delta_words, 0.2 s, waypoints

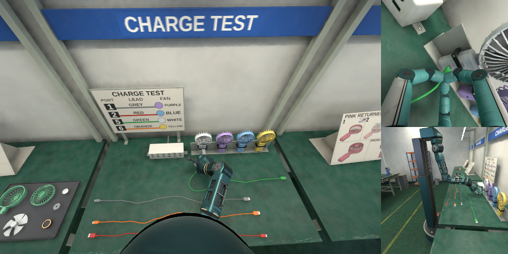R 70 756 467, -3 54 84, 84 -44 31, 0, tips 0 -9 137, 5 3 135, -9 5 137. Base. Head -3 48. Camera 795, 0 74 67, 100 0 0

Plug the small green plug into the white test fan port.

R left 1 up 1 away 7 tipaway 0 open 13t500519484i481489479m524486475
